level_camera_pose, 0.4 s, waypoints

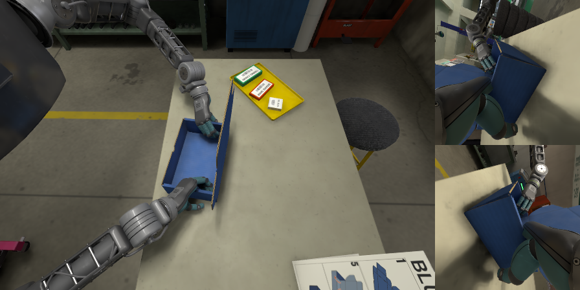R -59 640 178, 59 81 -1, 19 -13 97, 34, tips 15 22 124, 20 71 125, 4 71 125, -12 72 121. L -19 640 431, 57 79 -21, 19 12 97, 34, tips 15 -22 124, 21 -71 126, 4 -71 125, -12 -72 122. Base. Camera 667, -2 87 50, 100 2 0
R485660294559581499519487597034t500500500i500500500m500500500r500500500 L495660358557579479519512597034t500500500i500500500m500500500r500500500 B500500500

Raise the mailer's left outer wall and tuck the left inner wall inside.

R483659296563578498518488598034t500499500 L493659357562576480517512598033t500499500i500501499
